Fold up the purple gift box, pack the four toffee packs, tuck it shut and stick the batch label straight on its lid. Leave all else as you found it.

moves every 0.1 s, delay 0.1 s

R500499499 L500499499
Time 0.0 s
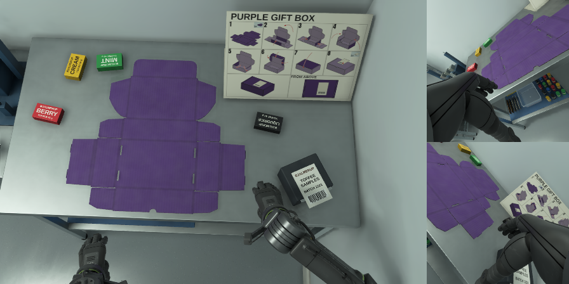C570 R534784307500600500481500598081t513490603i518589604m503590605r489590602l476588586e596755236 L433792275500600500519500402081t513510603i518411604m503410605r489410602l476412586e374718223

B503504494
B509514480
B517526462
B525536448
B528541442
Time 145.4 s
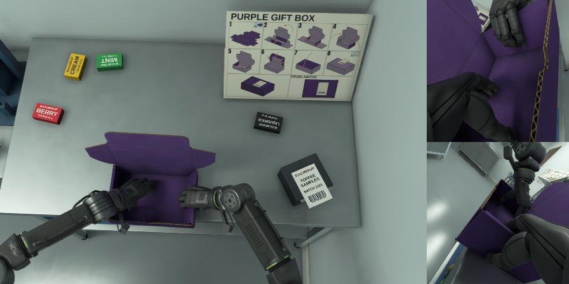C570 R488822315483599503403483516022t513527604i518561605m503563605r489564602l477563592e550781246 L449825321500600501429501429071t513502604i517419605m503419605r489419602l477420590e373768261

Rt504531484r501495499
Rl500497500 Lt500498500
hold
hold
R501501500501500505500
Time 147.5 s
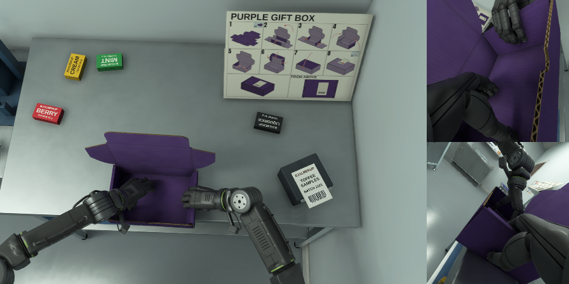C570 R488821315471595505406470514016t513528604i518556605m504558604r490560602l477562591e552785244 L449825321501600502429502429071t513503605i517419605m504420605r489419602l477420590e373767260

Rl500496500
Rt504531484
Ri499488496
Lt500495500m500501502
R500496500500501500500t503524489i499491497m500497499r500497500l500497500
R499497500498501494500t501509497i500497499m500499499r500499500l500499500
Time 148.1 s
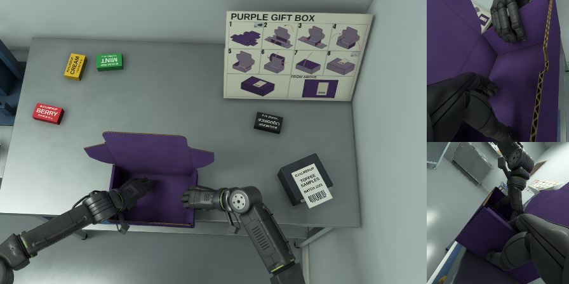C570 R488821315471596505406471515016t513528604i518555605m504558604r490559602l477561591e552784244 L449825321501600502429502429071t513503604i517419605m504420605r489419602l477420590e373767260

R498498501497501488500t500501500i501500500m500499500r500499500l500499500e494483508
R498498501498501488500t500501500m500499500r500500499l500500499
R498500500l500499500
R499501500499500496500i500499500l500498500 Lt501495501m501501501
Rl500497501
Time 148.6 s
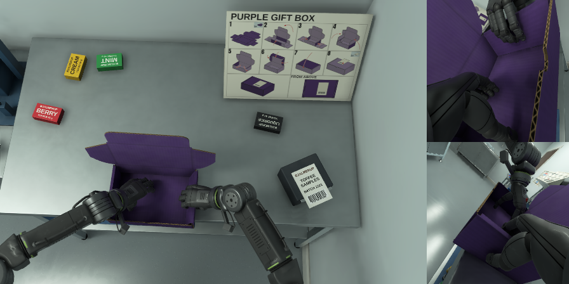C570 R488820315482598503403482516019t513525605i519556605m504558605r490559601l477560591e550779246 L449825321501600502429502429070t512502604i517419605m503419605r489419602l477420590e373767260

Rt501504499i499498500l500498500
Rt501504499
Rt501505499r500499501l500499500
Rt501505498i500498499r500498501
Rt501506498r500496500l500498500
hold
Rt500503499i499500500m500501500r500499500l499500500
Rt500506498i499499500m500500501
R501501500t500510497i499496499m500499500 Lt501496501
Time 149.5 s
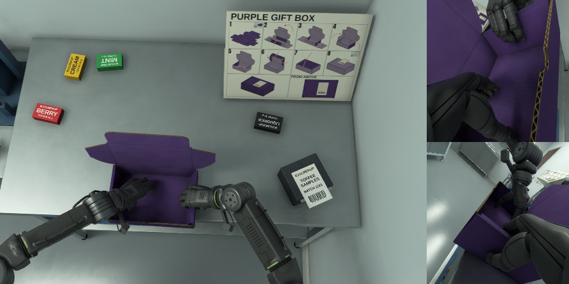C570 R488820315483598503403483516018t513526604i518556605m504558605r489558602l477558592e550779246 L449825321500600501429501429070t512502604i517419605m503419605r489419602l477420590e373767260

Rt501514496i500494499m500497500r500498500l501499500
R501501500t501513496m500497499
Rt501511497r500497499
Rt501509497m500498499l500499500
Rt501508498i499495499
Rt501507498i499496499r500498500
Rt501506498i500497499m500499500
Rt502514495i500492498m500497499
Rt503525489i500486495m500493498r501495499l500498500 Lt501497500
Rt504531485i499483494m500491497r501494498
hold
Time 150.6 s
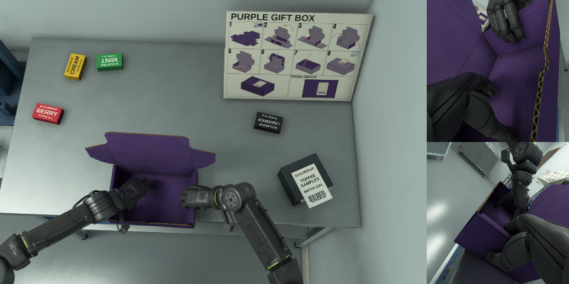C570 R488820315483598503403483516015t513529604i518555605m504557605r490558602l477558592e550779246 L449825321500600501429501429070t513502604i517419605m504419605r489419602l477420590e373767260

Ri499483494l500497500 Lm500502502
Lt501497501
hold
hold
Lm500502501
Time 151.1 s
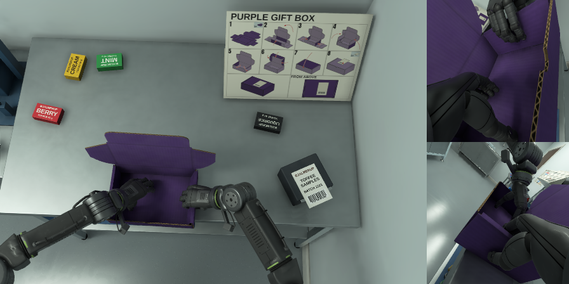C570 R488820315483598503403483515013t513529604i518554605m503556605r490557602l477558592e550779246 L449825321501600501429501429070t512502605i517419605m503419605r489419602l477420590e373767260

hold
hold
R500500500501501504500
R501499500502501509500
R502499500502501513500
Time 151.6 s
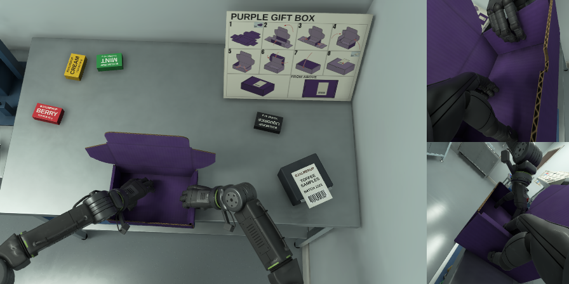C570 R489820315480598504403480515012t513530604i518553605m503555605r490557602l477558592e551780245 L449825321500600501429501429070t512502605i517419605m503419605r489419602l477420590e373767260

R502498500502500515500r500496499l500496499
R501498500502500512500
Ri499487495r500496499
Rt505528485m500496498
Rm500497499 Lt502496500m501501502
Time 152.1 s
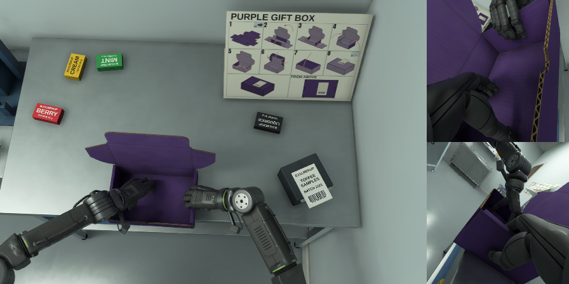C570 R489820315468594505407467514008t513531603i517550604m503553604r490554601l477558591e552785243 L449825321500600501429501429070t512502605i517419605m503420605r489419602l477420590e373767260

hold
hold
R498493500500501499500
R498489500499502498500i500490496m500498499
R498489500499502498500 Lt502496501m501501502
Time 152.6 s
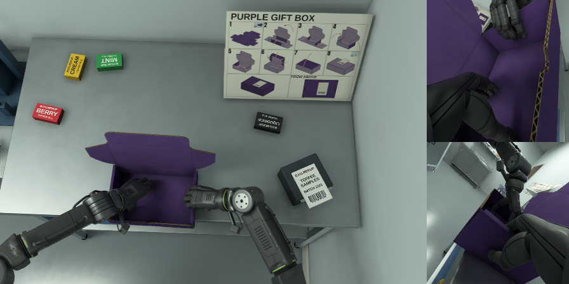C570 R489820315469595505406469514007t513531603i517549604m503552604r490554601l477557591e552784244 L449825321501600502429502429071t512503604i517419605m503420605r489419602l477420590e373767260

hold
Lm501500502
hold
Rt504527485 Lm500500502
hold
R499497500500501501500t503521490i499493497m500499499l500497500 Lm500499502
R498502500500501497500t501507498i500497499m500499500r500499500l500499500 Lt501495501
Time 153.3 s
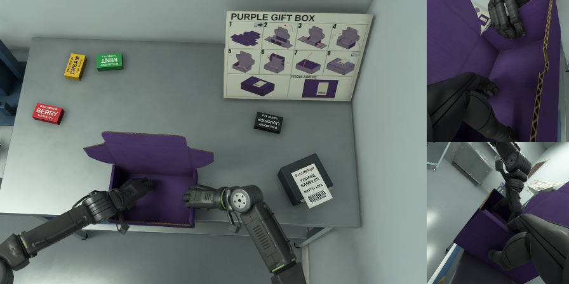C570 R489818314471596504406471515007t513531603i518549604m503552604r490554601l477557591e552783244 L449825321501600502429503429070t513502604i517419605m504420605r489419602l477420590e373767260

R498507501499501494500t500499500i500501500m500501500r500501500l500501500
R498509501499501492500t500499500i500502500m500502500r500502500l500502500
R498511500499500492500t500500499
R499513500499500493500m500501500r500501500l499500500
R500513500499500493500i500499500m500498500r500498500l500498500
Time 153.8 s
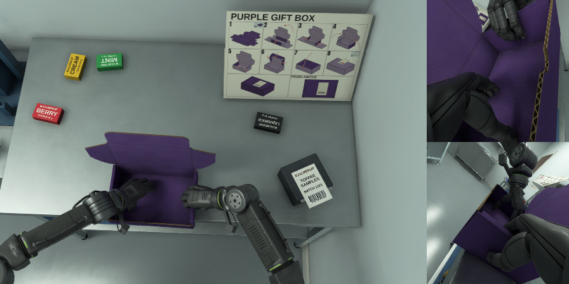C570 R488821315479598504404479516012t513528603i517551604m503554604r490555601l477559591e551782245 L449825321501600501429501429070t512501605i517419605m503419605r489419602l477420590e373767260

R500509500m500498500
Lt502497500
Lm500499501
Rt500502500
hold
Lt502497501
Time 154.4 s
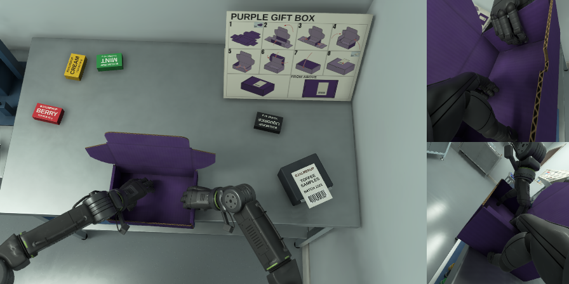C570 R488823315483599503403483516012t513527604i518551604m503552604r490553602l477557591e550781246 L449825321500600501429501429070t513501605i517419605m503419605r489419602l477420590e373767260

Rt500497501i500502501m500500501r500499501l499500500
Rt500496501i500499501m500498501r500497501l499501500
hold
Ri500497501m500496501r500495500
Ri500496500m500496500r500500499
Ri500495500m500501500r500501500 Lm500500501
Ri500495500
Rt501513496i500493497m500496498r500499500l500499500
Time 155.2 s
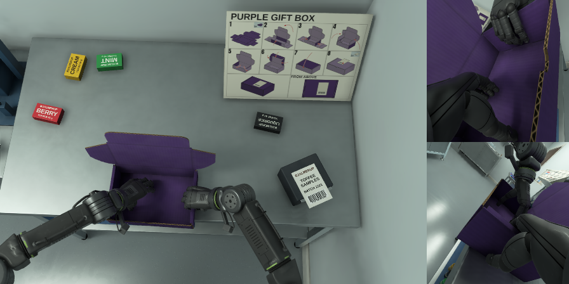C570 R488823315483599503403483516012t513525604i518548606m503550605r490552602l477558591e550781246 L449825321500600501429501429070t513501605i517419605m503419605r489419602l477420590e373767260

Rt502525490i499487493m500491497r500496499
Rt504532484i499482490m501489496r500495498l501498500
Rt504529485r500495498l501498500 Lt502498500
Rm501491496l500497500
Ri501483492
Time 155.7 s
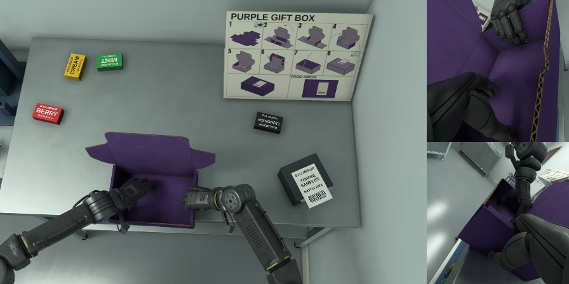C570 R488823314484599503403483515004t513530603i515546604m504548605r489550602l477556591e550781246 L449825321500600501429501429070t513501604i517419605m503419605r489419602l477420590e373767260

Lm500500502
Rl500498500
Lt502497501
hold
R500501500t504526487i500484493
R500505500500501503500t503523489i500486494m500492496
R501509500500501505500t503521491i500487495m500493497r501497499
R501513500501501507500t503520492i501488495r501498499 Lm500500501
R502517500501501508500t503519492i499490495m500494497
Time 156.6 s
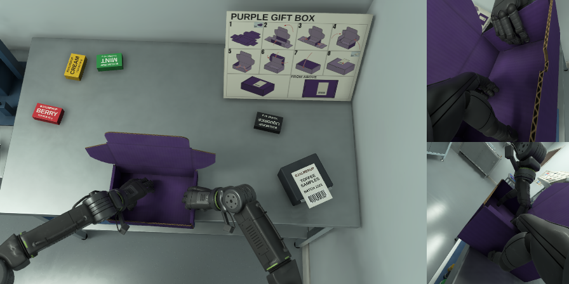C570 R488823315481598504403480515004t513529603i517545605m504547605r490549602l476556591e550783245 L449825321500600501429501429069t513501605i517419605m503419606r489419602l477420590e373767260

R502517500500501507500l501499500
R502517500t502519493i499491496m500496498r500499500 Lt502499500
Rt502519493l501499500 Lm500502501
Rt502518493l501499500 Lt502500500
Lt503501500m500503501
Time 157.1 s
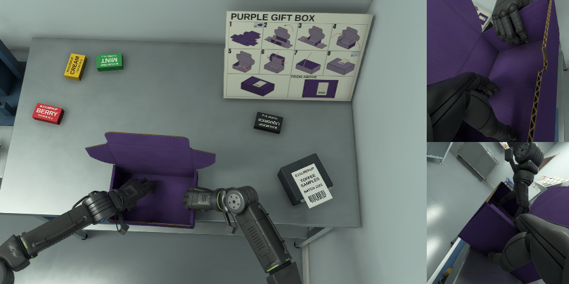C570 R488824315477597505404477513004t513529603i517545604m503547604r490549602l476559591e550784245 L449825321500600501429501429069t512500605i517419605m503418605r489419602l477420590e374768261

Rt502518494l501499500
Rt502513496i500493497m500497499
R501510500498502502500t500505499i500498499m500499500l500499500e502502498 Lm500504501
R501506500498502501500t500499500i500501500m500501500r500501500l500499500 Lt503501500
R501502500t500499500r500502500l500501500
R502499500t500499500i500502500m500502500r500503500
R502497500t500499500i500503500m500503500r500503500l500502500 Lm500503501
